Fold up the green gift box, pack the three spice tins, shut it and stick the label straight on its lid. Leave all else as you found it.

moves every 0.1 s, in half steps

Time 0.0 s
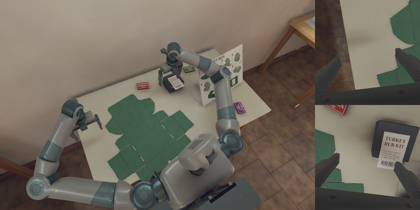C559 R528751449500600500587500550128e604719437 L413751353500600500587500550128e387720281

R502498498 L502498498
R502496498 L502496498
R502490498e496492500 L502488498e500492504
R502478500e496482500 L502478500e500482504
R502466500e498468500 L502466500e500468504
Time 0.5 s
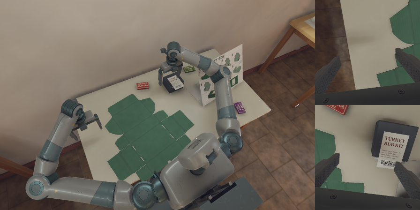C559 R528749449500600500587500550128e604718437 L413749353500600500587500550128e387719281

R502454498e498458500 L502454500e500456504
R502444498e496448500 L502442498e500448504
R502432498e494440500 L502432498e500442506
R502428498e494438500 L502428498e501438508
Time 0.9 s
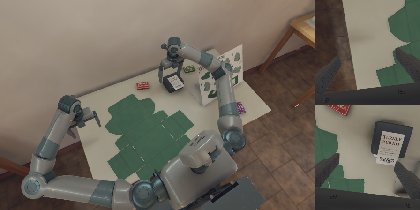C559 R528742449500600500587500550128e604710437 L413742353500600500587500550128e387712281

R502428498e496436500 L502430500e500438506
R502436498e496438500 L502434500e500438506
R502436500e498438500 L502434500e500438504
R502438500e498440500 L502436500e500438504
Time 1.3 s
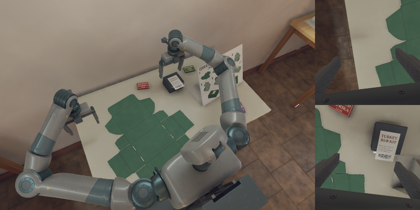C559 R528730449500600500587500550128e604700437 L413730353500600500587500550128e387702281

R502436500e498440500 L502436498e500438504
R502436498e498440500 L504436498e500440504
R502436498e498440500 L502436498e500440504
R502436498e498440500 L502436498e500440504
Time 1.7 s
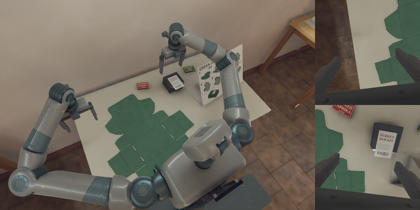C559 R528721449500600500587500550128e604690437 L413721353500600500587500550128e387692281

R502434498e496438500 L502434500e500438504
R502434498e496438500 L502434500e500438504
R502436498e496438500 L502434500e500438504
R502438498e498440500 L504436498e500440504
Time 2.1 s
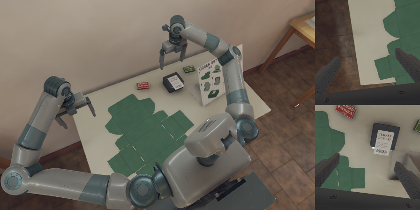C559 R528710449500600500587500550128e604680437 L413710353500600500587500550128e387682281

R502438500e498440500 L504436498e500440504
R504436500e498440500 L504436498e500440504
R504438500e496440500 L502438498e500440504
R502438498e496440500 L502438498e500440504
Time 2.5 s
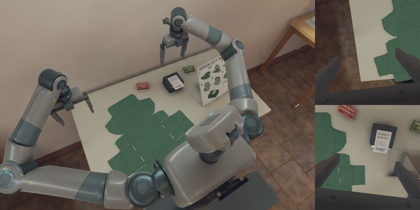C559 R528701449500600500587500550128e604670437 L413702353500600500587500550128e387672281

R502438498e496440500 L502438498e500440504
R502438498e496440500 L502438500e500440504
R502442498e498444500 L502442500e500444504
R502450498e498450500 L502450500e500448502
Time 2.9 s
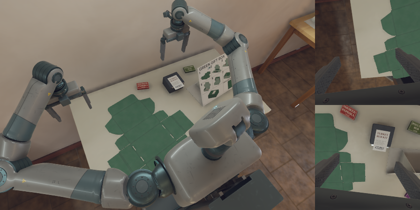C559 R528692449500600500587500550128e604661437 L413692353500600500587500550128e387662281

R502462498e498460500 L502462498e500458502
R502476498e498476500 L502474498e500472502
hold
hold
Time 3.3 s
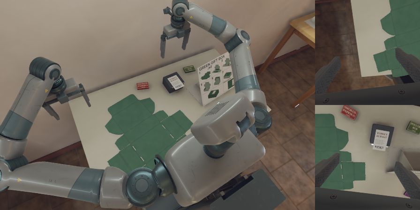C559 R528687449500600500587500550128e605655437 L413688353500600500587500550128e387657281

hold
hold
B497499502
B486497510
B470493521
